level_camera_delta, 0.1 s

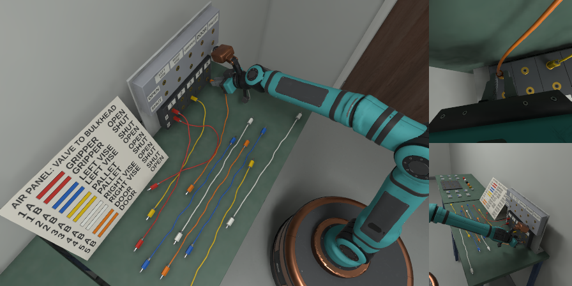R 20 841 772, -70 56 44, -54 0 -84, 14. Camera 897, 2 87 49, 100 -2 0

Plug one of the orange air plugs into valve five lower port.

R494499504500500500486
